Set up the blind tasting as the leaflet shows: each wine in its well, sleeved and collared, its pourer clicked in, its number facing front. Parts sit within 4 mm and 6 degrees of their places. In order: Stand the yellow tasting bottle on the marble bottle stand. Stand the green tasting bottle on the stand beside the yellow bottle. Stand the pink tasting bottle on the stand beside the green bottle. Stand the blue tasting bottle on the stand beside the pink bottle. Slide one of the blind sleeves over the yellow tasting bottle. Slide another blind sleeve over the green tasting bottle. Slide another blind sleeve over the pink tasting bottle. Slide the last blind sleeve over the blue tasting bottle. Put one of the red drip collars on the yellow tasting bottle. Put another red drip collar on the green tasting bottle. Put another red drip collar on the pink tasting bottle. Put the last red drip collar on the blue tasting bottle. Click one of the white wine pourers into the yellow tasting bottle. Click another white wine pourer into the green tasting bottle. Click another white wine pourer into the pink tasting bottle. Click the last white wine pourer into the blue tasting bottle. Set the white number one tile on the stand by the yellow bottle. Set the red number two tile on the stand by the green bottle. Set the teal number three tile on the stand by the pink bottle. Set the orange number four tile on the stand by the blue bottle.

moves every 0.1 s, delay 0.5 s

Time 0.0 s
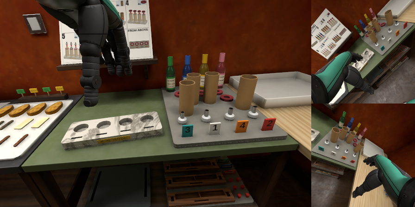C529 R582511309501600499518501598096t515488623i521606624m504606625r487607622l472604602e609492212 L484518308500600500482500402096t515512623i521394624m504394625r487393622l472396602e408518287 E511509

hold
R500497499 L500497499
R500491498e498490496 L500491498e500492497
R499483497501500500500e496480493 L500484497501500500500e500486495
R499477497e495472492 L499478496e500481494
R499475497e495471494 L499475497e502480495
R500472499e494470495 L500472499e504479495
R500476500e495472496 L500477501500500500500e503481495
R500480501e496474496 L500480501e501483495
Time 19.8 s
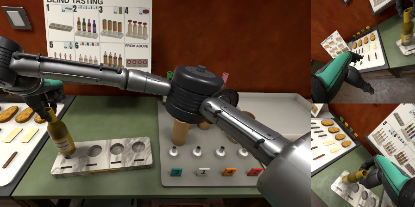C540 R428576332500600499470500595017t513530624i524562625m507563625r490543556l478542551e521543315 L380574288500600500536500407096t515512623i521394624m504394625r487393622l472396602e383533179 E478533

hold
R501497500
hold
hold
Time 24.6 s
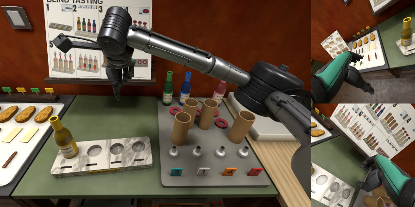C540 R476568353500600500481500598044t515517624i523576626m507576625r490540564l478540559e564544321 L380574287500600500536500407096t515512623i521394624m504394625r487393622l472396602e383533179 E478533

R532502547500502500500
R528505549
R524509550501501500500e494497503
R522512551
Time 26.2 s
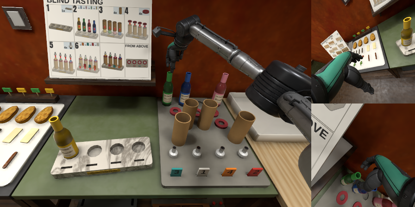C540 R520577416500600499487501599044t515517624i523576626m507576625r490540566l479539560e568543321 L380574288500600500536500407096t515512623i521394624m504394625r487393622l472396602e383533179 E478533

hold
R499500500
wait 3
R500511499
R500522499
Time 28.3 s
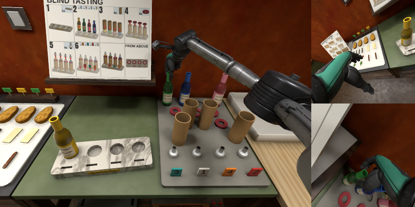C540 R520588416500600499487501599034t515522624i523571626m507571625r490540566l479539560e568547320 L380574288500600500536500407096t515512623i521394624m504394625r487393622l472396602e383533179 E478533

Rt502519494i499490497m499491497l501500497
Rr500500497
R500498499i498490497r500500497l501501497
R500495499
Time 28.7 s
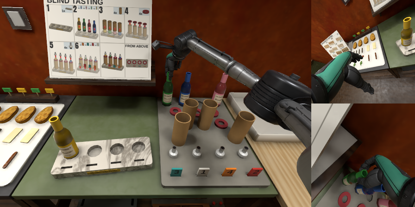C540 R520588417500600499487501599020t515528625i524563626m507564626r490540566l479539560e568547320 L380574288500600500536500407096t515512623i521394624m504394625r487393622l472396602e383533179 E478533

R500489497r500500497
R500482492r500501497l500500498
R499476484
R498470474r500501498l500500498e522492494
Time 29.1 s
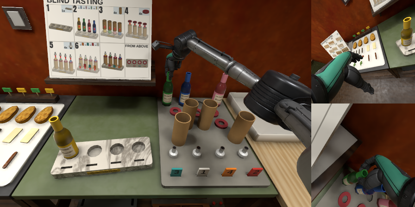C540 R520588416500600499487501599017t515529624i524562625m506562625r490540563l479539557e568548320 L380574288500600500536500407096t515512623i521394624m504394625r487393622l472396602e383533179 E478533

R497467465e527490492
R496469457500499500500e529491490
R493474451499498500500r499501499l500501499
R489477449499497500500
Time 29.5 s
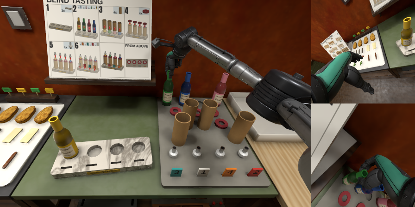C540 R520585415500600499487501599017t515529624i524562626m506562625r490540559l479540554e570547319 L380574287500600500536500407096t515512623i521394624m504394625r487393622l472396602e383533179 E478533

R483482449499497500500
R476487451499496500500r500501499l500501499
R469490454499496500500
R462492458499496500500
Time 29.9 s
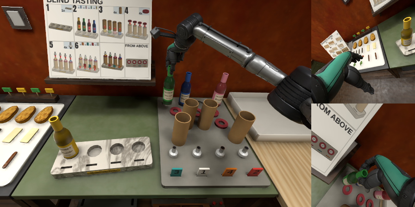C540 R519573401500600500487500599017t515529624i524562626m506562625r490541558l479540552e581544316 L380574287500600500536500407096t515512623i521394624m504394625r487393622l472396602e383533179 E478533

R457493462499496500500e477497511
R453494466499496500500e471496513
R452495468499496500500e466496513
R451496469499497500500e463497512
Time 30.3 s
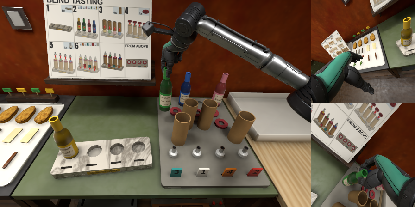C540 R512566380500600501483499599017t515530624i524562626m506562625r490542557l478541551e588543313 L380574288500600500536500407096t515512623i521394624m504394625r487393622l472396602e383533179 E478533

R451496470499497500500e459497511
R451499470499497500500e459498508
R451504470500497500500e458500506
R452507472500497501500e458500503
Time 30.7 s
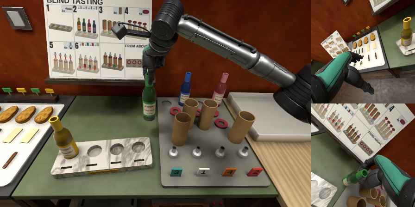C540 R495564364500600500477500597017t515530624i524562626m506562625r490542556l478542551e580542317 L380574288500600500536500407096t515512623i521394624m504394625r487393622l472396602e383533179 E478533

R456515474e461505500
R461517477500499500500e466505498
R469520481500499500500
R478519486
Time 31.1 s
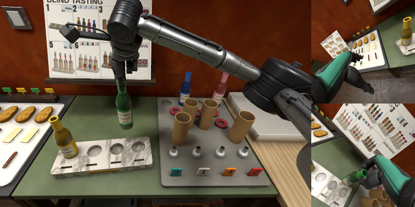C540 R474564351500600499473501596017t515530624i524562626m506562625r490542556l478542551e563541321 L380574288500600500536500407096t515512623i521394624m504394625r487393622l472396602e383533179 E478533

R487514492
R494510496
R497505498
R499501499
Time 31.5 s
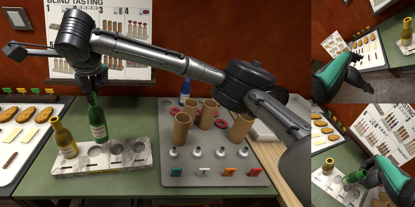C540 R455570340500600499470501595017t515530624i524562626m506562625r490542556l478542551e546543322 L380574288500600500536500407096t515512623i521394624m504394625r487393622l472396602e383533179 E478533

R500499499
hold
hold
Rt501517495i498489496m500492496r500501500
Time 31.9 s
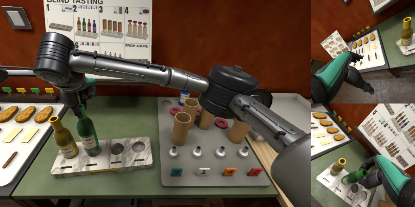C540 R448576336500600499470501595017t515530624i524562626m506562625r490542556l478542551e540545321 L380574288500600500536500407096t515512623i521394624m504394625r487393622l472396602e383533179 E478533

hold
hold
hold
hold
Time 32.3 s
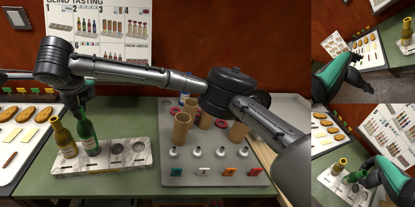C540 R448577336500600499470501595017t515530624i524562626m506562625r490542556l478542551e540546321 L380574288500600500536500407096t515512623i521394624m504394625r487393622l472396602e383533179 E478533

hold
hold
R500500500
R500501501
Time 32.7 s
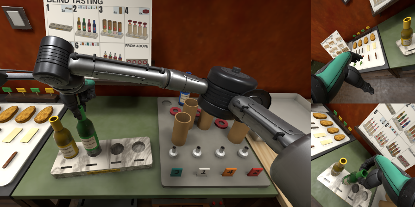C540 R448577336500600499470501595017t515529624i524561625m506561625r490543556l478542551e540546321 L380574288500600500536500407096t515512623i521394624m504394625r487393622l472396602e383533179 E478533

R500502502500499500500
R501503502
R501506502
R500508501
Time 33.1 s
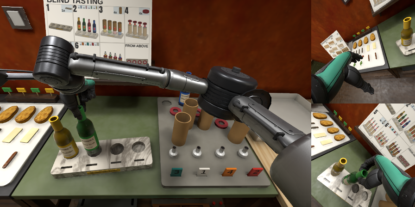C540 R448577336500600499470501595017t515529624i524561625m506561625r490543556l478542551e540546321 L380574288500600500536500407096t515512623i521394624m504394625r487393622l472396602e383533179 E478533

R500509501
R500508500
R501507500
R501507499
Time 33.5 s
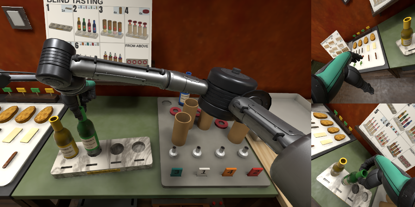C540 R448579337500600499469501595017t515529624i524561625m506561625r490543556l478542551e540547321 L380574288500600500536500407096t515512623i521394624m504394625r487393622l472396602e383533179 E478533

R501508499501500500500
R501507499
R501503499
R501500499500500501500
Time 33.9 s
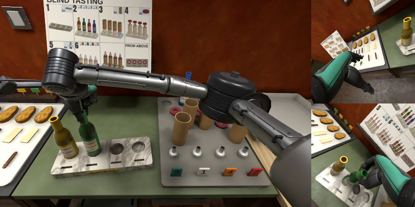C540 R448583337500600499469501595017t515529624i524561625m506561625r490543556l478542551e541549320 L380574288500600500536500407096t515512623i521394624m504394625r487393622l472396602e383533179 E478533

hold
R500500500m500493498
R500501500t501514496i498492497m500495498
Rt500505499i499497499m500498499
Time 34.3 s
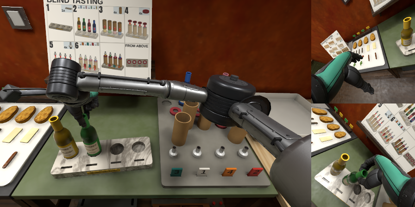C540 R448587337500600500469500595017t515529624i524561625m506561625r490543556l478542551e541551320 L380574288500600500536500407096t515512623i521394624m504394625r487393622l472396602e383533179 E478533

Rt500499500i500501500m500501500
R500500500t500499500i500501500m500501500
R500498500t500498500i500502500m500502500
R500490500t500498500i500502500m500503500e499492501
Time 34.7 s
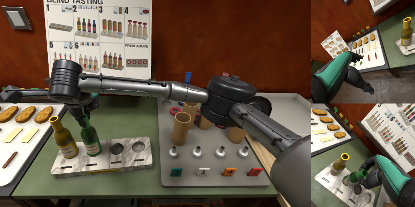C540 R448587337499600500469499595018t515529624i523562625m506562625r490543556l478542551e542551320 L380574288500600500536500407096t515512623i521394624m504394625r487393622l472396602e383533179 E478533

R501481500t500495500i500507500m500507500r500499501l500499501
R506477503t500490500i500512500m500512500r500500503
R513478507r500498506l501498505
R525474514t501495500r500499504l501499504
R535471520r500497504l501498504
R543473525500501500500r500498503l500500504e537488502
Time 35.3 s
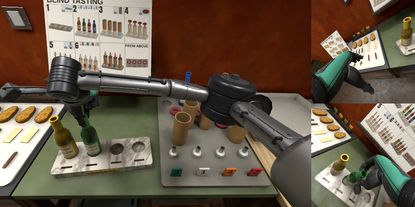C540 R448585337499600500469500595023t514526624i524565625m506565625r490543556l478542551e542550320 L380574288500600500536500407096t515512623i521394624m504394625r487393622l472396602e383533179 E478533

R546477527r500499503l500500504
R548483527500502499500r500500502
R548490527500502499500r500500502
R549495528500502500500r500501502
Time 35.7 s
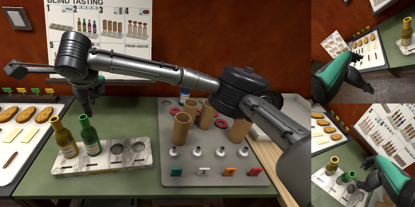C540 R456574341499600500469499595043t515517624i524576625m506576625r490541561l479539555e547546322 L380575288500600500536500407096t515512623i521394624m504394625r487393622l472396602e383533179 E478533

R550498529500502500500e540498489
R550499529500503500500
R550499529500503500500
R550499529500503499500
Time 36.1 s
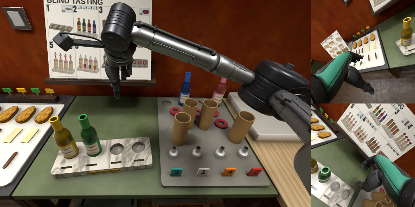C540 R475566353499600500471499596044t515517624i524576625m506576625r490540565l478539559e563542322 L380574288500600500536500407096t515512623i521394624m504394625r487393622l472396602e383533179 E478533

R550499528500503499500
R549497529500503500500
R549497528500503500500e522495486
R550496528500503500500
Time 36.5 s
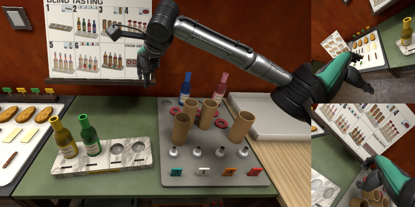C540 R496565365499600500474500597044t515517624i524576625m506576625r490540566l478539560e580542317 L380574288500600500536500407096t515512623i521394624m504394625r487393622l472396602e383533179 E478533

R550496529500503500500
R550496529500503500500
R550496529501503500500
R549496528501502500500
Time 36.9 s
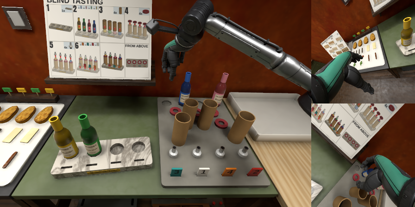C540 R517564378499600500478500598044t515517624i524576625m506576625r490541567l478539560e592542311 L380574288500600500536500407096t515512623i521394624m504394625r487393622l472396602e383533179 E478533

R550498528501502499500
R549501528501503499500
R549506528e499498501
R548512528500502500500e496498503
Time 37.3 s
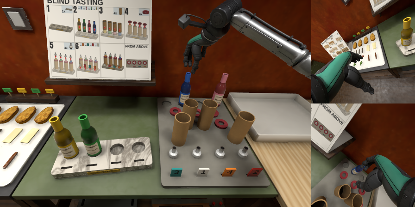C539 R539563390499600499482501598044t515517624i524576625m506576625r490541567l478539560e598541306 L380575288500600500536500407096t515512623i521394624m504394625r487393622l472396602e383533179 E478533

R547517528500502500500
R545523526
R541527524501501499500
R531524518
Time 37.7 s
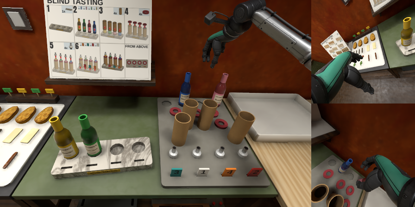C539 R560563402500600499485501599044t515517624i524576625m506576625r490541567l478539560e600540305 L380575288500600500536500407096t515512623i521394624m504394625r487393622l472396602e383533179 E478533

R519519512
R509511506
R504504503
hold
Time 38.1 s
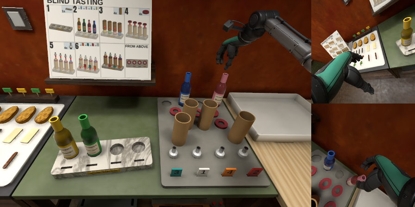C540 R580571414499600498487502599044t515517624i524576625m506576625r490541567l478539560e596540308 L380574288500600500536500407096t515512623i521394624m504394625r487393622l472396602e383533179 E478533

hold
R499500500
hold
hold
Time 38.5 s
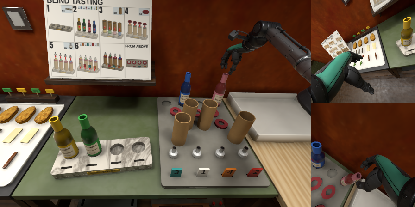C540 R587578418500600499487501599044t515517624i524576625m506576625r490541567l478539560e591541311 L380574288500600500536500407096t515512623i521394624m504394625r487393622l472396602e383533179 E478533

hold
R500510499
R499520499
R499525500
R500522500
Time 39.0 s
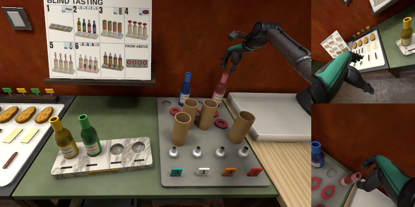C540 R587578418500600499487501599044t515517624i524576625m506576625r490541567l478539560e591542312 L380574288500600500536500407096t515512623i521394624m504394625r487393622l472396602e383533179 E478533

R500513500
hold
R500500499
hold
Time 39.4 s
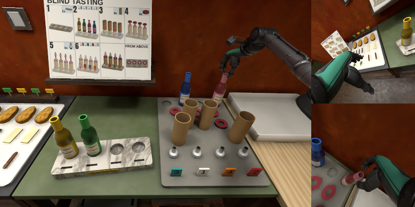C539 R587584418500600499487501599044t515517624i524576625m506576625r490541567l478539560e591543311 L380574288500600500536500407096t515512623i521394624m504394625r487393622l472396602e383533179 E478533

hold
Rt500503500i500497500m501498500
Rt500508500i500492500m501492500
Rt500512500i500488500m500489500
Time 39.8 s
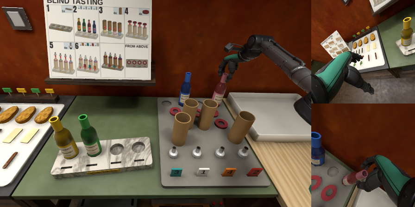C540 R587589418500600499487501599044t515517624i524576625m506576625r490541567l478539560e591546311 L380574288500600500536500407096t515512623i521394624m504394625r487393622l472396602e383533179 E478533

Rt500511500i500488500m500488500
Rt500510500i500489500m500489500
Rt500505500i500494500m500495500
Rt500503499i500498499m500499499r500500499
Rt501510497i499496498m499497498r500500497l501500498
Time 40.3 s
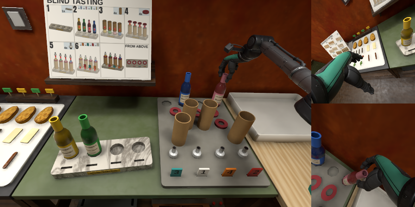C540 R587589418500600499487501599034t515522624i524571626m507571625r490541567l478539560e592546310 L380574288500600500536500407096t515512623i521394624m504394625r487393622l472396602e383533179 E478533

Rt501517494i498493497m499493496
Rt502518494i498491497m499492496r500500497l501500497
Rt502518494i498490497m500490496r500500497
R500496500r500500497l500500498
R500492500m500491497r500500497l500500498
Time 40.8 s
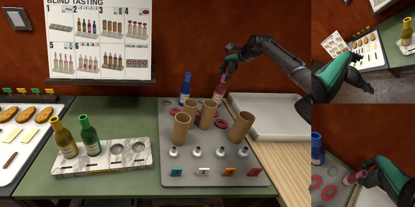C540 R587589418500600499487501599020t515528625i524562626m506563626r490541566l478539560e592546311 L380574288500600500536500407096t515512623i521394624m504394625r487393622l472396602e383533179 E478533

R499484499r500500497l500500498
R497475497
R493464494t501518495r500501497l500501498
R488457492e506485497
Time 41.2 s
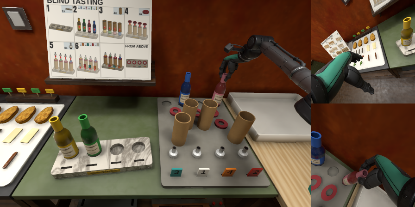C540 R587589418500600499487501599017t515530624i524562625m506563625r490540563l479539557e592546310 L380574288500600500536500407096t515512623i521394624m504394625r487393622l472396602e383533179 E478533

R481454488
R476455484t501518494r499501498l500501498
R469459479500499500500
R465463476
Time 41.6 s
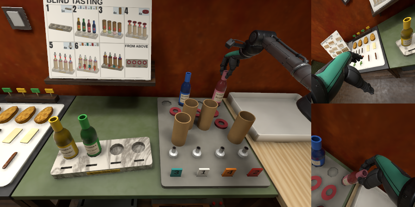C540 R586584417500600499487501599017t516530624i524562626m506563625r490540559l479539554e592544310 L380574288500600500536500407096t515512623i521394624m504394625r487393622l472396602e383533179 E478533

R460469473499498501500
R457473472499498501500
R455479470499498500500
R454483470499497500500e500495500
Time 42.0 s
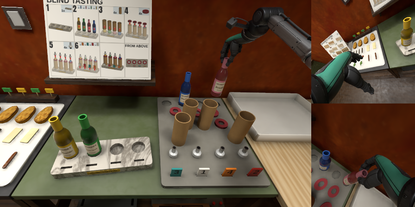C540 R579565413500600500488500599017t516530624i524562626m506563625r490541557l479541552e596539308 L380574288500600500536500407096t515512623i521394624m504394625r487393622l472396602e383533179 E478533

R453487469499497501500e500497499
R453489468500497501500e497499502
R453492468500497500500e494499505
R452495469499496500500e491498507
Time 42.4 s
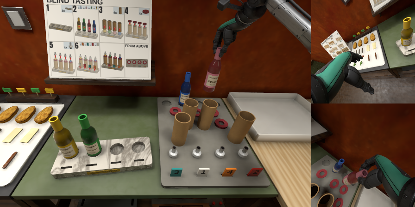C540 R563552402500600500486500599017t516530624i524562626m506563625r490542556l478541551e598537306 L380574288500600500536500407096t515512623i521394624m504394625r487393622l472396602e383533179 E478533

R451497469
R452497469499497500500
R453499468499497500500t500517494i498489496r500502500l500501500
R453500468499496501500
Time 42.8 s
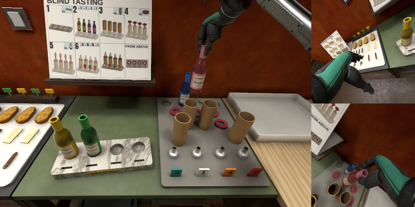C539 R544547389500600500482500598017t516530624i524562626m506563625r490542556l478541551e598536306 L380575288500600500536500407096t515512623i521394624m504394625r487393622l472396602e383533179 E478533

R453503468
R453506468500497500500e477498512
R454508469500497500500e474497512
R455510470500497500500e472501512
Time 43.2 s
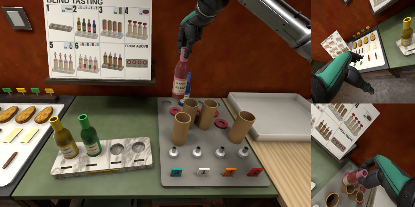C540 R524546376500600500478500598017t516530624i524562626m506563625r490542556l478541551e594535310 L380574288500600500536500407096t515512623i521394624m504394625r487393622l472396602e383533179 E478533

R456516470499498500500e471504511
R457521471499498500500e470505510
R460525473e472508508
R464530476e473511506
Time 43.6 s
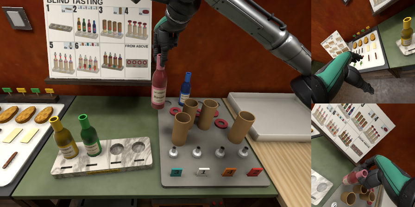C540 R504548362500600500474500597017t515530624i523562625m506562625r490543556l478542551e585536315 L380574288500600500536500407096t515512623i521394624m504394625r487393622l472396602e383533179 E478533

R469532480500499500500e478512504
R475533483e482513502
R483530488e488513501
R490523492
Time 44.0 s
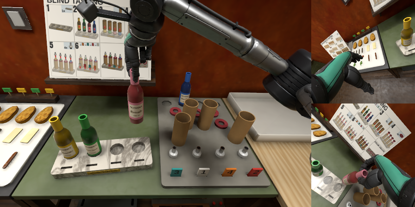C540 R485555350500600499471501596017t515530624i523562625m506562625r490544556l478542551e573537320 L380574288500600500536500407096t515512623i521394624m504394625r487393622l472396602e383533179 E478533

R495516495
R498508498
R500503499
hold
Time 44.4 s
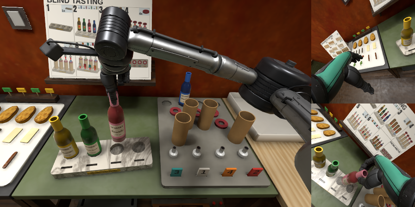C540 R471569341501600499469501595017t515530624i523562625m506562625r490544556l478542551e562542322 L380574288500600500536500407096t515512623i521394624m504394625r487393622l472396602e383533179 E478533

R500499500
hold
hold
hold
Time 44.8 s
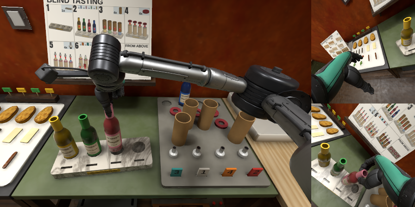C540 R468577339500600499469501595017t515530624i523562625m506562625r490544556l478542551e560545321 L380574288500600500536500407096t515512623i521394624m504394625r487393622l472396602e383533179 E478533

hold
hold
hold
hold
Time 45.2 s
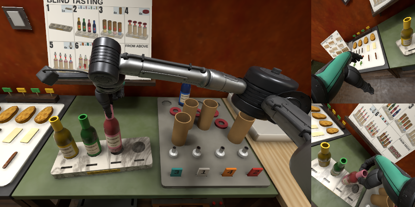C540 R468578339500600499469501595017t515530624i523562625m506562625r490544556l478542551e560546321 L380574288500600500536500407096t515512623i521394624m504394625r487393622l472396602e383533179 E478533

hold
R501499500
R501500500
R502501501500501500500
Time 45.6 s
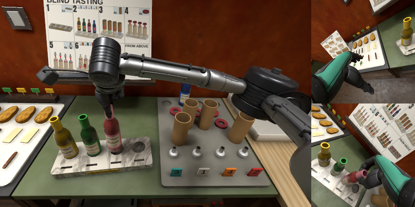C540 R468578339500600499469501595017t515530624i523562625m506562625r490544556l478542551e560546321 L380574288500600500536500407096t515512623i521394624m504394625r487393622l472396602e383533179 E478533

R502502502500502500500
R502504501
R501507501
R501508500
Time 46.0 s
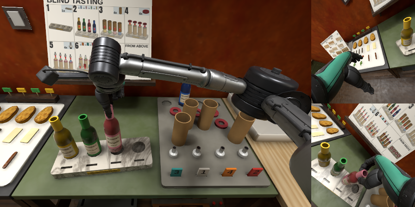C540 R468578339500600499469501595017t515530624i523562625m506562625r490544556l478542551e560546321 L380574288500600500536500407096t515512623i521394624m504394625r487393622l472396602e383533179 E478533

R500507500
R499507499
R499508498501500500500
R499508498501500499500
